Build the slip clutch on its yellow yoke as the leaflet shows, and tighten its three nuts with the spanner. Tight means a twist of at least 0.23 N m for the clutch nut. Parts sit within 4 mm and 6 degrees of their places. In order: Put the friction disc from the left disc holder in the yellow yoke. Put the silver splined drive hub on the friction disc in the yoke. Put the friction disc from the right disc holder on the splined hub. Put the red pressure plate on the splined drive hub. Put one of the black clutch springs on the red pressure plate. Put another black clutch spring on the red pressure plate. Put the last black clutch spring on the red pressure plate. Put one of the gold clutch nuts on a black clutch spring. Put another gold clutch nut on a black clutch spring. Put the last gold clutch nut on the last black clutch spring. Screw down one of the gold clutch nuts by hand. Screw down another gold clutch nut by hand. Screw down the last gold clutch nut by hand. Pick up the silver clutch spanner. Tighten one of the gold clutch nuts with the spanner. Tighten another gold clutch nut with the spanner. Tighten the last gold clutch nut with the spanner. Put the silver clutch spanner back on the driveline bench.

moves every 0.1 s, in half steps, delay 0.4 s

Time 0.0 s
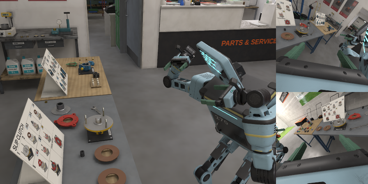C525 R556628601440528425429524566110e568680675 L581616492435529570565475571110e631673431

hold
R500496500 L500496500
R501488501e494488497 L501488501e514482492
R501476501e493478496 L501474501e523466487
R501464501e494466497 L503462500499500501500e524454488
R501454501499500501500e496454498 L503454500e520446492
R501450501e497450500 L501450501e517444495
R501456499e499454501 L501456501e514452498
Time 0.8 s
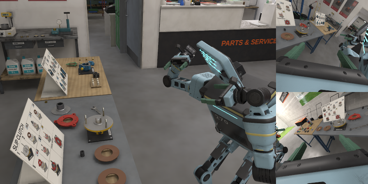C525 R556626602440528425429524566110e568679674 L582614492435529570565475571110e632672430

R501458499e500458500 L500458500e513456499
R500458500e500458500 L500458500e513456499
R501460501e500462500 L500460500e513458499
R501460501e500462500 L500460500499500501500e514458500
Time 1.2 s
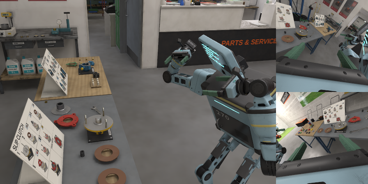C525 R557616602440527425429524566110e567667674 L582603492435529570566476571110e637657428

R501456501e503458500 L501456501e516454499
R501456501e503458500 L503456500e517452500
R501456501499500501500e503458500 L503456500e517450500
R501462499e503464500 L501460501e516456502
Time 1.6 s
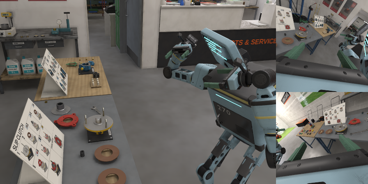C525 R557606602440527425429524566110e567658674 L582594492435529570566476571110e640648428

R500464500e503466500 L500464500e515462505
R501460501e504462499 L500460500e518456505
R501458501e506458500 L500458500e521452505
R500462500e506460500 L500462500e522454506
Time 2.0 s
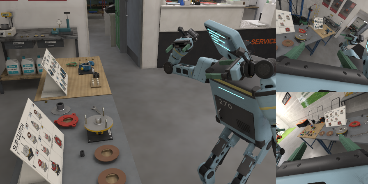C525 R557597602440526425429524566110e568650674 L583584492434529570566476571110e643637429

R499464499e506464500 L499466499e525458506
R497470497501500499500e507470499 L496472498e527462508
R494484497e506484495 L493488496501500499500e527474508
R493498496501500499500e502496493 L493502496503500497500e517490503
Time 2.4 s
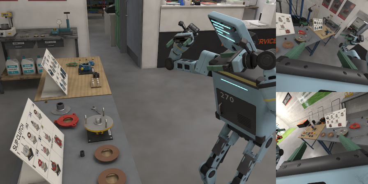C525 R557588602440526425429524566110e569641674 L583576492434529570566476571110e647627430

L494508497e506500500
hold
hold
hold
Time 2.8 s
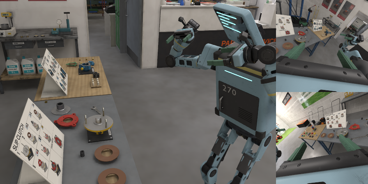C525 R556585602440528425429524566110e570638673 L582572492435528570566475571110e652622431

hold
hold
R499500499501500499500
R497502497
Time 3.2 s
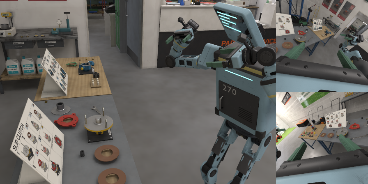C525 R556585601440528425429524566110e570638673 L581573492435529570565475571110e652622431

R496502493501500499500
R493502490500500497500e493496496 L500498500
R493504487502500496500e489498494
R492506486503498494500e490494493
R491506484503498494500e493492496
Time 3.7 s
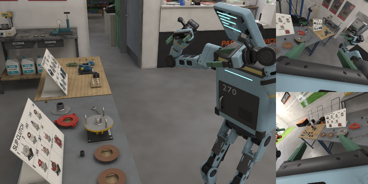C525 R556585601440529425429524566110e570637674 L581573492435528570566475571110e652622431

R488510481503500494500e492494494
R486512480503500494500e493490493
R485512478506500495500e492490494
R484514477507500493500e487490493
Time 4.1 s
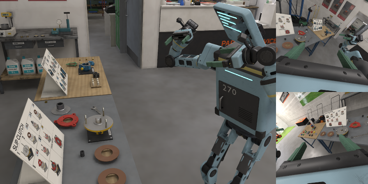C525 R554586598442532425429526566110e568636672 L581572492435528570566475571110e652622431

R484516474506500492500e488486490
R484520474506500492500e490490493
R484520474506500492500e492490494
R482522473509500492500e489490494
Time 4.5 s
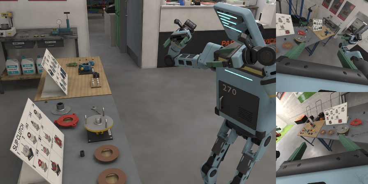C525 R550589593444538427431526567110e566634671 L581572492435528570566475571110e652622431

R481526471509502492500e489486491
R481528471509502492500e489488491
R482530473509502492500e490488493
R481532474510504490500e490486493
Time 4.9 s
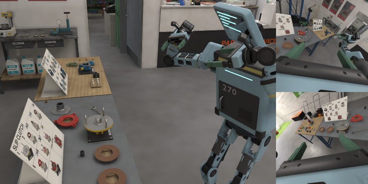C525 R547593588446544428432528568110e564632670 L581573492435529570565475571110e652622431

R479536475510506490500
R479538478512506492500
R481542480512504492500e495486494
R481540482512506492500e496484498
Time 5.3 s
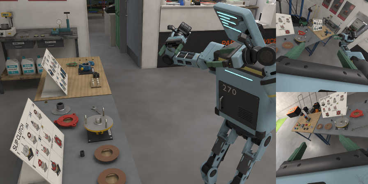C525 R542600581448553433435527571110e561628668 L581573492435529570565475571110e652622431

R481542485513506493500e496484498
R482544487513506493500e496486498
R480546491513508493500e496488498
R480546494511508495500e499488499
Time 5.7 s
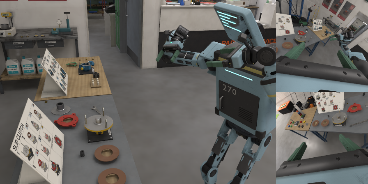C525 R538608576450563440440525576110e560625666 L581573492435529570565475571110e652622431

R480546497511508495500e499488499
R482544501511508495500e500486500
R483546502511508495500e500488500
R484544504511508495500e499490499
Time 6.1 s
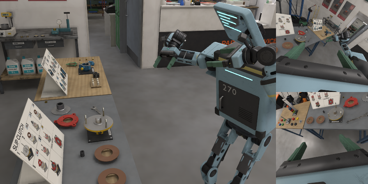C525 R534617574450570448445521581110e559623666 L581572492435528570565475571110e652622431

R487542507511508495500e499490499
R487542510511508498500e500492500
R486540511510508496500e501492501
R487538512510508496500e501492501
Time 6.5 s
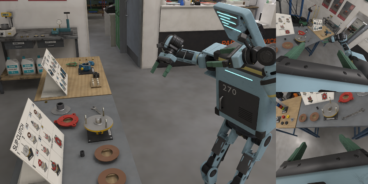C525 R530627574450576458451516586110e559620666 L581572492435529570565475571110e652622431

R490534512509506497500e503492503
R490534512509506497500e501494501
R491530514509506497500e501494501
R493526513507506499500e501496501
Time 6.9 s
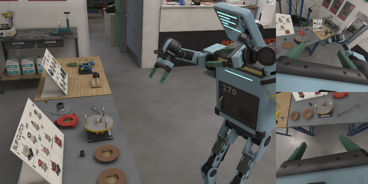C525 R526637576451581468457509590110e559618666 L581572492435528570566475571110e652622431

R494524511507506499500e499498499
R495522510506504497500e500498500
R494518508504504499500e501496501
R496514507503502500500
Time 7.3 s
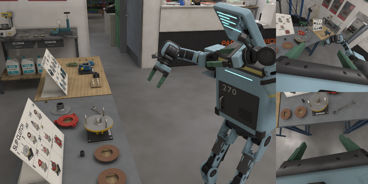C525 R524643578451584475461505592110e559617666 L581572492435528570566475571110e652622431

R498512507503502500500
R500508506
R500504503501500499500
hold
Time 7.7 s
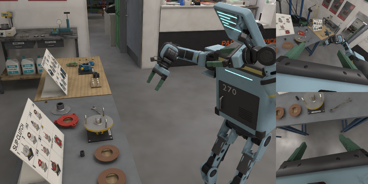C525 R523649580451585481465501594110e560616666 L581572492435528570566475571110e652622431

hold
L503504497499500499460
L512530489492500497460
L522562477486502494460
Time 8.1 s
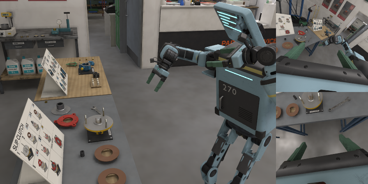C525 R523650581452586482465500594110e560617666 L581572492435528570566475571110e652622431

L534592466479504489500
L541610459474504486500
L544620456468506483460
L545622455464508482469
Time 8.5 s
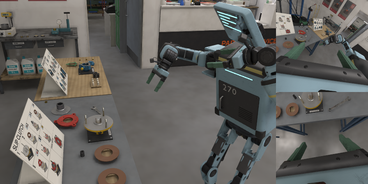C525 R523650581452586482465500594110e560617666 L583577490435532569565477572110e656625429

L545622455462508481500
L544620453464510479500
L545620452462510478500
L548622452462512478500
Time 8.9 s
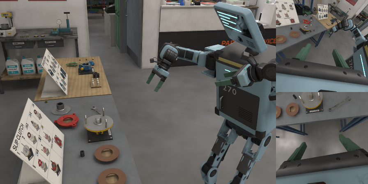C525 R523650581452586482465500594110e560617666 L592601481442552562566485574060e670632426

L548618452462512478500
L548618452464512476500
L548616452464512476500
L547618450465514475500
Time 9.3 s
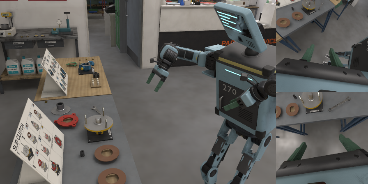C525 R523650581452586482465500594110e560617666 L601627471455575548570496572050e683636424

L548614452467514476500
L548616452470512476500
L548612452471512478500
L545610455475512479500
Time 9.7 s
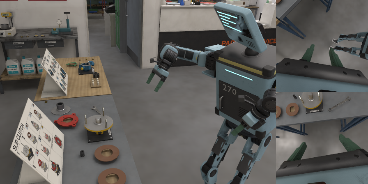C525 R523650581452586482465500594110e560617666 L611653460473592529576502565050e692639425

L538592461481508482500
L528568471486506488500
L518542481490504493500
L510524490
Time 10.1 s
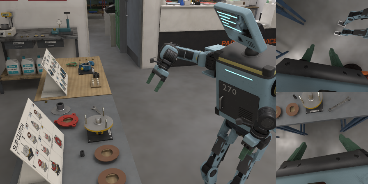C525 R523650581452586482465500594110e560617666 L622678450492599509582502557050e699642426

L503510497499500499500
hold
hold
hold
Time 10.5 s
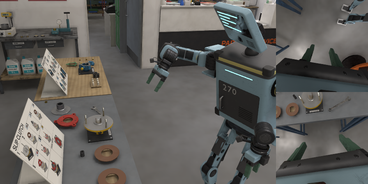C525 R523650581452586482465500594110e560617666 L627691444500600500585500553050e702643427

L500500500
hold
B505498498
B513496494
B522493489
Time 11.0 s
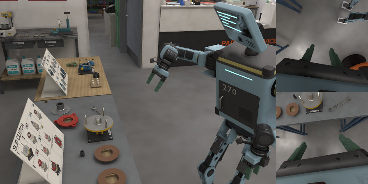C525 R523650581452586482465500594110e560617666 L627692444500600500585500553050e702644427

B531489485
B539486482
R494502500 B546484479
B552482475
B557479473
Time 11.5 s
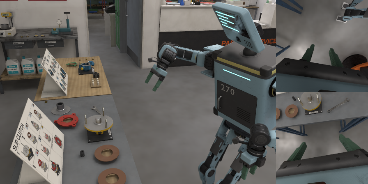C525 R517650583451586483467500594110e554617667 L618692443500600500586500552050e689644424

B561478471
B564477470
B564477469
B565476469
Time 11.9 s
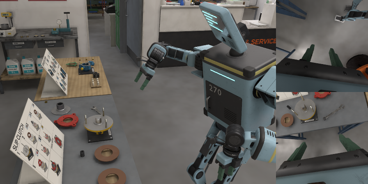C525 R497650588450586486474500597110e539617670 L588692442500600500589500546050e656644417

B564477469
B562478471
B558479472
B553481475
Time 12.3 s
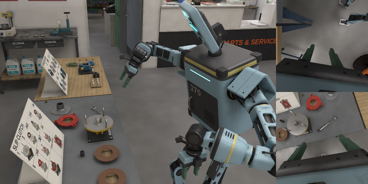C525 R471650597449586491483500598110e520617675 L549692443500600500593500537050e614644413

B547483478
B540486481
B532489484
B524492488
